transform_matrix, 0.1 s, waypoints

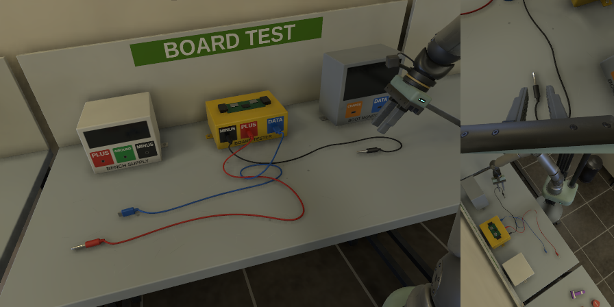R 306 -430 943, 38 33 -86, 66 -75 0, 28. Base. Camera 117 344 1377, 57 -60 -57, -76 -65 -8
matrix: 0.649 0.658 0.381 0.306 0.568 -0.753 0.333 -0.430 0.506 0.001 -0.862 0.943; gripper: 0.028
base: 0.000 0.000 0.000

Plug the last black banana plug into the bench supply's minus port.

matrix: 0.635 0.682 0.364 0.296 0.591 -0.731 0.339 -0.433 0.497 0.000 -0.867 0.928
base: 0.000 0.000 -0.001
